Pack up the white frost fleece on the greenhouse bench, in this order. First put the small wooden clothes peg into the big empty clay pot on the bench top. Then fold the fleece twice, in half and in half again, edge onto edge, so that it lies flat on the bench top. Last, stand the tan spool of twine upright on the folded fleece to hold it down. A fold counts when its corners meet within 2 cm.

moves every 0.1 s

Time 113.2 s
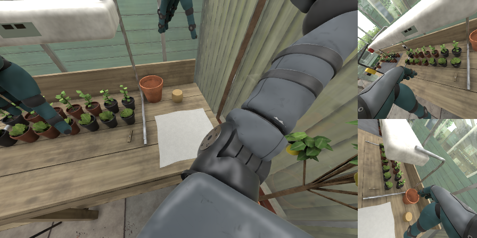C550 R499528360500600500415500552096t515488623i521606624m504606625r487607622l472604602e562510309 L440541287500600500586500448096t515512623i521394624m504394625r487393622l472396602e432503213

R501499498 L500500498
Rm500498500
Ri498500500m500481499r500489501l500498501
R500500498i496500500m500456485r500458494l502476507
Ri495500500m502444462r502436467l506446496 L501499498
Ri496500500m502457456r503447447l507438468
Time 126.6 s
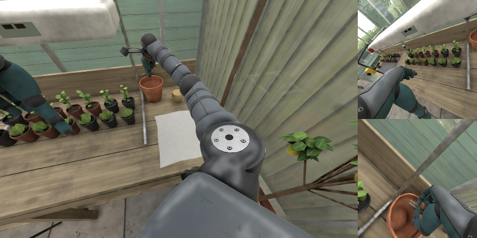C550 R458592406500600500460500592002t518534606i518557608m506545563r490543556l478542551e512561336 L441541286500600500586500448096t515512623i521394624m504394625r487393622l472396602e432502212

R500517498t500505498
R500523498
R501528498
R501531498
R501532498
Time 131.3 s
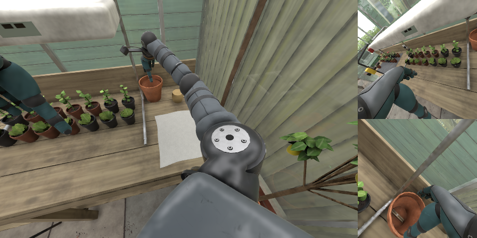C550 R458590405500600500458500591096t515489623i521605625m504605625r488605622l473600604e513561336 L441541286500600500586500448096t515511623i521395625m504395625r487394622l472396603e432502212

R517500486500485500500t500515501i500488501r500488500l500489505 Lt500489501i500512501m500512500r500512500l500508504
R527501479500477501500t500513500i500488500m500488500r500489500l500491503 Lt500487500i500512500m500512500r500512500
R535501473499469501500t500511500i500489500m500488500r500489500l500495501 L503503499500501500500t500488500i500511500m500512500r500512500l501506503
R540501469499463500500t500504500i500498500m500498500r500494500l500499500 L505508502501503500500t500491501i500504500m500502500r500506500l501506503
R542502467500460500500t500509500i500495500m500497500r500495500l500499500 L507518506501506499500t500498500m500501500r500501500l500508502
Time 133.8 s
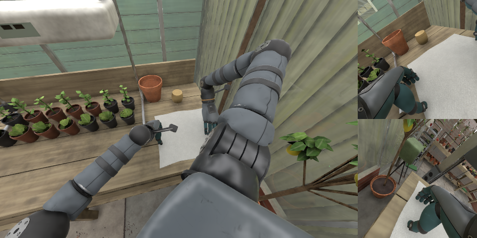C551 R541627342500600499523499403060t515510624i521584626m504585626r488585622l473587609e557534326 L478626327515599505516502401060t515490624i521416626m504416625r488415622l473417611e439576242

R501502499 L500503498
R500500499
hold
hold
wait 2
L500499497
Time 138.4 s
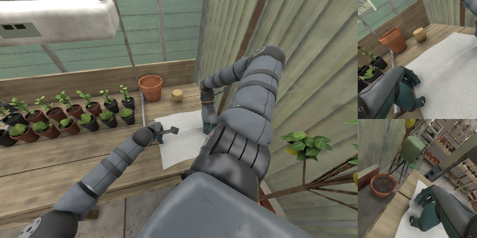C550 R541630343500600500523500403035t515523624i521573625m504573625r488570622l472572609e557537328 L479630328515599505516502401033t515476624i521429625m504427625r488430622l472428609e441578243

Rt502521495i500490498m500495498 Lt501481496i500510498m500506499r500504500l500504500
Rt501516496i500491498m500495499r500498500l500498500 Lt501486496i500508498m500506499r500503500l500503500
Rt501510497i500492498m500495499r500496500l500497500 Li500506499m500505500r500504500l500504500
Rt500502500i500497500m500497500l500496500 L500503497t500500501i500502500r500505500l500504500
R500501499t499496502i500500501r500496500l500496500 L500504497t499505503i500499502r500505500l500504500
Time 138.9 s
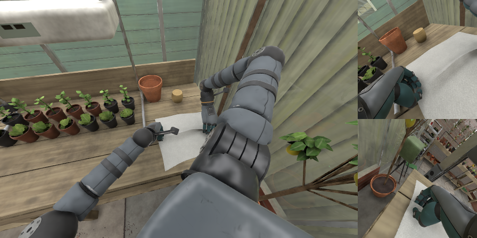C550 R541630343500600499523500403007t517542620i521562623m504566623r488566622l472568609e557537327 L479630328515599505516503401008t516460620i521439623m504435624r488434622l472434609e441578242

R500502499t499493503i500502501m500500501 Lt499507503m500501501r500505500l500503500
Rt499493503i500502501r500497500l500497500 Lt499506502r500505500l500503500
Rt499494502i500503501m500500501 Lt500504501m500501501l500503500
Rt500494502i500503502 L500505497t500503501r500503500
Lt500503501i500499500r500501500
Rt500493502i500504501r500502500l500502500 Lt500504501i500498500m500499501r500498500l500497500
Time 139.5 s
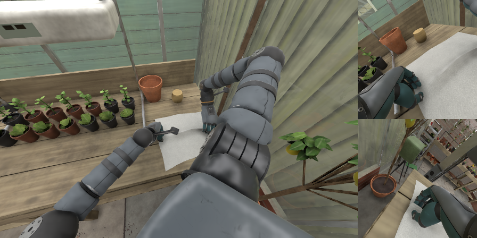C550 R541630343500600500523500403014t516535623i521562624m504566624r488562622l472565609e557538328 L479630328515599505516503401015t515466623i521437625m504436624r488440622l472438609e441579243

Ri500504501m500501501 Lt500505501m500500501r500496500l500495500
R500502499t500501500i500500501m500500501r500499500l500499500 Lt500505502m500500502r500495500
Rt500508498i500496500m500498500 Lt500504501m500498501r500498500l501499500
Rt501512496i500494498m500497499 L500504496t500498500i500502500m500498501r500503500l501503500
Rt501509497i500495498r500498500l501498500 Lt500493498i500504499m499500500l500504500
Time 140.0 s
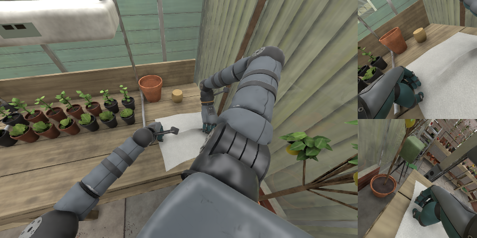C550 R541630343500600499523500403006t516541621i521560624m504564624r488562622l472564609e557538328 L479630328515599505516503401015t515466623i521436625m504435624r488437622l473435609e441578243

Rt500502500i500499500m500499500
Rt501506499i500496499m500498500 Lt501491497i500505498m500502500
Rt501509497i500494499 Lt501488496i500506498m500503500r500501500
Rt501510496i500493498m500497499r500499500l500499500 Li500506499
Rt501510496i500492498m500497499r500498500l500498500 L500505497m500503500l500501500
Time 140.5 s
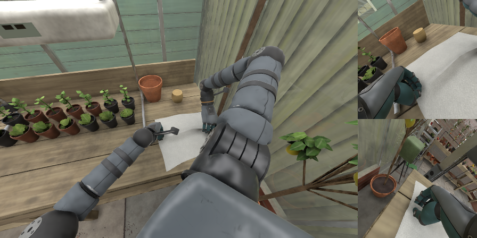C550 R541630343500600499523500403003t516543621i521561624m504562624r488560622l473562609e557538328 L479630328515599505516503401000t516453619i521443623m504439623r488439621l472437609e441579243

Lt501495498i499504499r500502500l500502500
Li499505498m500503500r500503500l500503500
R500500499500500500500i499492498 L500499499500500500500t501495498
hold
Rt502509497i499493498r500499500l500499500 Lt501495498i500505499
Rm500498500 Lt501494498m500501500r500501500l501501500
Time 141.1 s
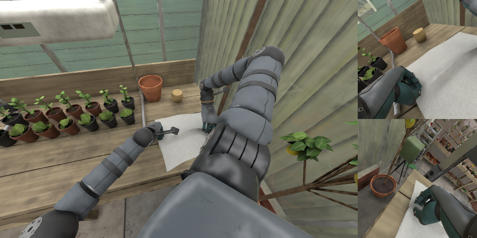C550 R541630343500600499523499403000t515544621i521559624m504560623r488558622l473560609e557537327 L479630328514599505515503401000t516453620i521443624m504442623r488442621l472441609e441578242

Li500506499
Ri500492498r500499500l500499500 L501501498t501497499i500505498r500502500l500501500
R501502497t502509496m500498499l500499500 L500503496t500502502i500502500m500499501l500502500
R501502497501500500500t502510496m500497499r500499500 L500504495500499499500t500503502
Ri499492497r500499500l500499500 L500505496t500501501
R501503498 Lt501496499i500504499m500501501r500502501l500501500
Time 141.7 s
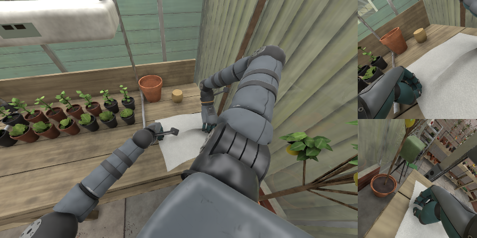C550 R541630343500600500523500403000t515544621i521558625m504559624r488557622l473559609e557537328 L479630328515599506516504401000t515455622i521444624m504442623r488444621l472443609e441579242

Lt501494497i500505498
Lt501492497i500506498m500502500
Lt501491496i499507497m500502499l500501500
L500506496t502491496i499508497
hold
Lt502492497i500507497m500501500
L500505496t501499500i500503499m500498501r500498500l500497500
L500504496t500511503i500496501m500494502r500496500l500492500
Lt500519504i500491501m500491502r500491500l500489500
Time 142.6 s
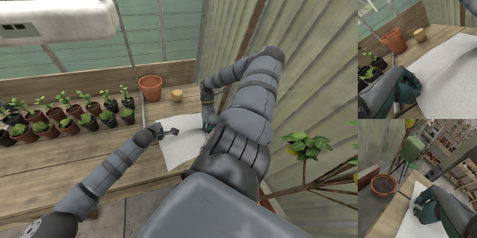C550 R541630343500600500523500403000t515544621i520558624m504559624r488557622l473558609e557537328 L479630328515599506516504401000t515454621i521444625m504443623r488444621l472442609e441579242

L500502497m500491502l500492500
L500501498499500500500t500513502m500490503r500490501l500494500
L500500498t500511501m500491502r500493500
L500498496t500511501i500499500m500491502r500497500
L500496495500499500500t499510501i500498500m500490502l500498500
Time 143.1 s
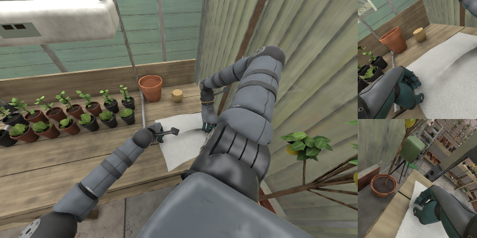C550 R541630343500600500523500403000t515544621i520558624m504559624r488557622l473558609e557537328 L479630327515599505516503401022t515472624i521435625m504434625r488432621l472432609e440579242

L501494493499499502500t500510500i500493500m500487501r500495500l500493500
L503494491499498504500t500510500i500488500m500488500r500489500l501489500
L505496489498497505500t500513500i500484500m500488499r500485500l501487500
L506498489498496505500t500510500i500487500r500487500l500487500
L505499490499496505500
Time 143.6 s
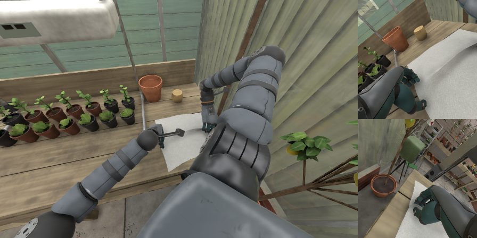C550 R541630343500600500523500403000t515544621i520558624m504559624r488557622l473558609e557537327 L480628322508600503521501402055t515488624i521419625m504417625r488419622l473417609e440578242

L504499492499497504500m500499500
L503499495499499503500e503494505
L501500497e501492505
hold
hold
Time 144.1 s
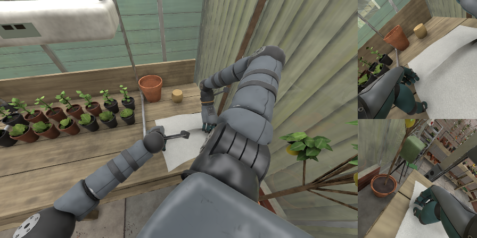C550 R541630343500600500523500403000t515544621i520558624m504559624r488557622l473558609e557537327 L481628320503600502523501403060t515491624i521416625m504416625r488415622l472413609e441576244

hold
R500502498 L500499499t500497500i500503500m500503500r500503500l500503500
R500501498 L499498498500499500500t500494500m500501500e503505500
R499499497 L498498498t500498500i500502500m500502500r500502500e503508498
R498498497 L497498497t500495500i500502500m500501500r500501500e503507499
R496497497 L496498498500499501500t500501500i499500500e502504499
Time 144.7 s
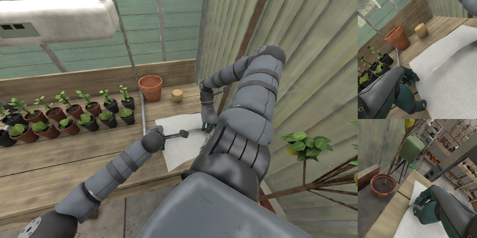C550 R541630342500600500523500403000t515545621i520558624m504559623r488557622l473558609e557537327 L480627320503600502524501403052t515486624i521419625m504418625r488418622l472416609e441578242

R494497497 L495499497499498501500i499500500e504505500
R492498497 L495499498499497501500i500499500e504506499
R492499496r500499500 L494500499500497501500e504505500
R493500496 L495500498500497502500
R493500497 L496500498
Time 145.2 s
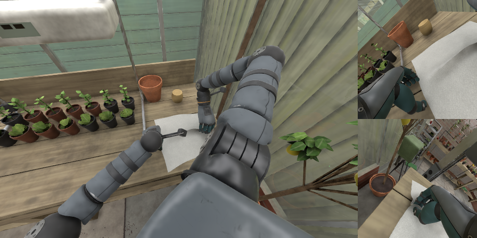C550 R536629341500600500523500403000t515545621i520558624m504558623r488556622l473558609e557537327 L477627319500600501529500404054t515487624i521418625m504418625r488418622l472416609e442580242

R495499497 L498500499500499501500
R497499497 L498500499
L499499498500499500500
hold
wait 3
R501499499
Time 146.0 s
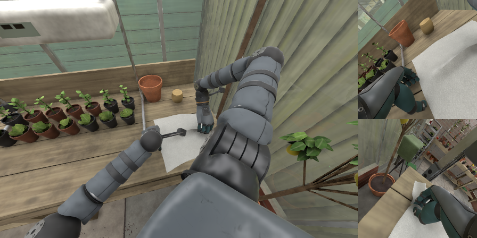C550 R535629341500600500523500403000t515545621i520558624m504558623r488555622l473558609e557538327 L476627319500600500531500405054t515487624i521418625m504418625r488418622l472416609e442580242

Re500504500 Le502502502
Re500505499 Le501505503
R500499498e500506498 L501498499e500507504
Re501507497 Le500508504
Re501508497 Le500509504
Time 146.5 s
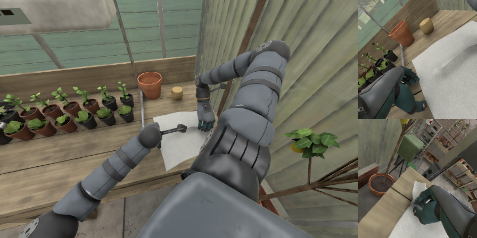C550 R535623341500600500523500403000t515545621i520558624m504558623r488555622l473558609e557533326 L476620320500600500531500405054t515487624i521418625m504418625r488418622l472416609e441577243

Re501508496 L500499498e500509504
Re501509496 Le500510504
Re501509497 Le501509504
Re500508497 L500500498e501507504
R500500499e500507498 Le501505504
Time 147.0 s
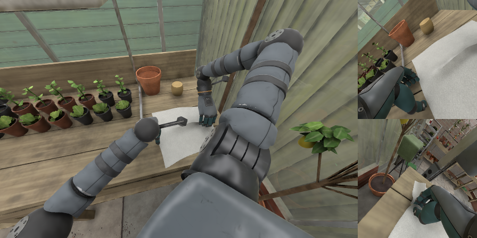C550 R535614341500600500523500403000t515545621i520558624m504558623r488555622l473558609e558527324 L476612319500600500531500405054t515487624i521418625m504418625r488418622l472416609e440573244

Re500506500 L501500499
L501500499
R501500498
hold
hold
L504500500501502498500t500502500i500499500m500499500r500499500l500499500
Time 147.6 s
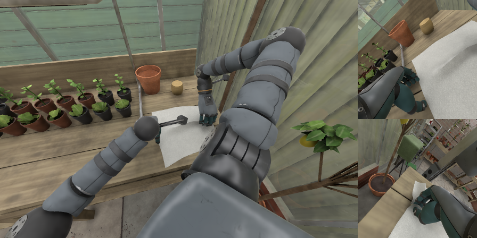C550 R535613341500600500523500403000t515545621i520558624m504558623r488555622l473558609e558527323 L476611320500600501530500405054t515487624i521418625m504418625r488418622l472416609e440573244

L509500501502503495500t500503500i500497500m500498500r500497500l500497500e499499500
L510501501503503495500t500503500e498498500
L508502501502503496500m500498500e498497500
L505501500501502497500
hold
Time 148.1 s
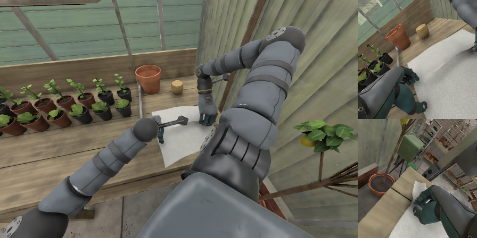C550 R535613341500600500523500403000t515545621i520558624m504558623r488555622l473558609e558527323 L481611321508600503526501403059t515490624i521416625m504416625r488415622l472413609e439573244

hold
hold
L500502499
L500506499501501501500
L500509499
L501508499
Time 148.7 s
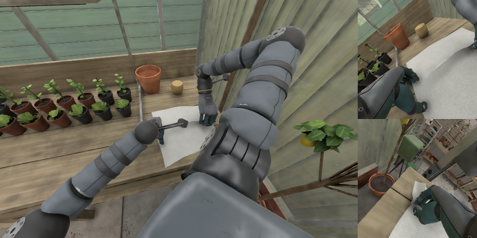C550 R535613341500600500523500403000t515545621i520558624m504558623r488555622l473558609e558527323 L481614321508600504525502403060t515491624i521416625m504416625r488415622l472413609e439574244

L501507499
hold
L500506498
L500505498
L499504497t502499501
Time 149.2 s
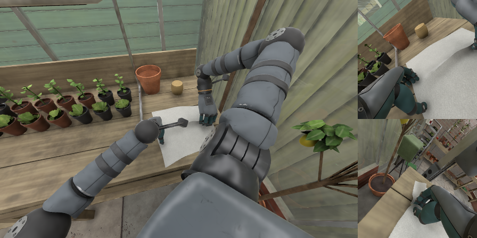C550 R535613341500600500523500403000t515545621i520558624m504558623r488555622l473558609e558527324 L481614322508600504525502403060t514491624i521416625m504416625r488415622l472413609e439574244

L497504496500499501500
L494504495499499502500m500500501
L493504495499499503500
L491503495499499504500m499500501
L491504495499499504500t498501500
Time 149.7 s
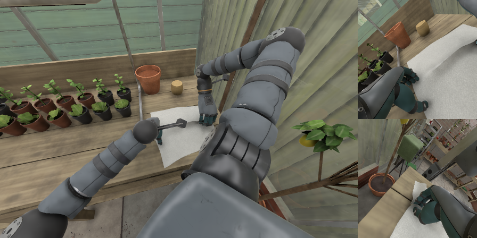C550 R535613341500600500523500403000t515545621i520558624m504558623r488555622l473558609e558527323 L478614320503600502526501403059t518490625i521416625m504416625r488415622l472413609e438573244

L492504495499499504500t497501500
L492504495499499503500
L494504496499499502500t496501499
hold
L498503497500500501500t498500500m500501500r500503500l500504500
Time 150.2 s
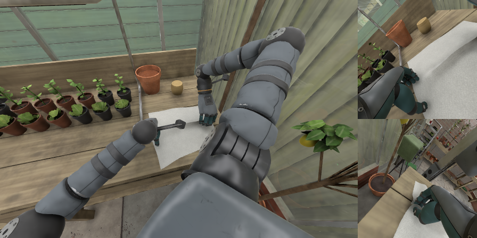C550 R535613341500600500523500403000t515545621i520558624m504558623r488556622l473558609e558527324 L476614319500600501527501404060t515491624i521416625m504416625r488415622l472413609e438572243

Lt500492500i500505500m500503500r500507500l500507500
L499504498t501484499i500509499m500505499
L499504498t501478497i500511499m500507499
Lt501479497i500511499m500507499r500504500l500504500
Lt501487498m500507500r500506500l500506500
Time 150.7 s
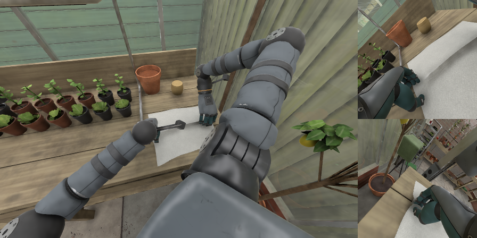C550 R535613341500600500523500403000t515545621i520558624m504558623r488556622l473558609e558527323 L475614320500600501526502404031t516471622i521426625m504424624r488423622l472421609e438573243

Lt500496500i500507500m500506500r500508500l501508500
Lt500502501m500505500r500508500l501507500
Lt499514503i500496501m500497501r500497500l500497500
Lt499515502i500493501m500494501r500493500l500493500
L500500499500500500500t499516502i500492501m500494501
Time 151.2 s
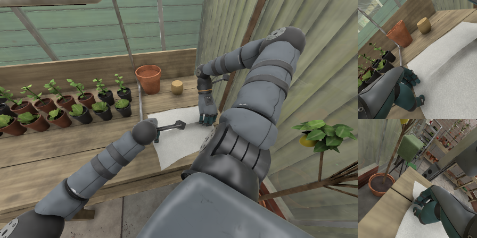C550 R535613341500600500523500403000t515545621i520558624m504559623r488556622l473558609e558527323 L475614320500600502526502404036t515476624i521425625m504425625r488425622l472422609e438573243

L500500499t500514501i500493500
Lt500511501
Lt500508500i500501500
Lm500501500
Li500503500
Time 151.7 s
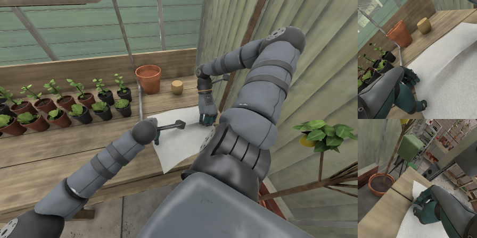C550 R535613341500600500523500403000t515545621i520558624m504559624r488556622l473558609e558527323 L475614320500600502526502404050t516488624i521422626m504423625r488423622l473421609e438572243

Lt499502500
Lt499501500
L500499498t499500500
L501497498t499499500
L501494497t499498500
L503492496500499500500t500496500
L505493494500497500500e502494504
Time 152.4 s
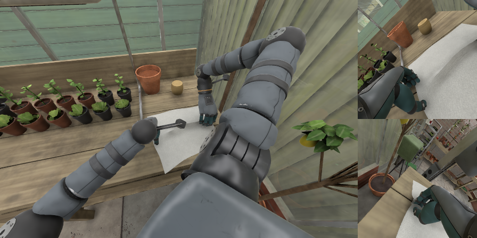C550 R535613341500600500523500403000t515545621i520558624m504559624r488556622l473558609e558527323 L476612319500600502527502404048t515486624i521423625m504423625r488423622l473421609e438572243

L507494493500496500500t500502500i500496500m500495500r500495500l500495500e503493505
L507497492500495500500t500503500e504496504
L507499492499495500500i500496500
L505500493l500499500
L504500495500499500500
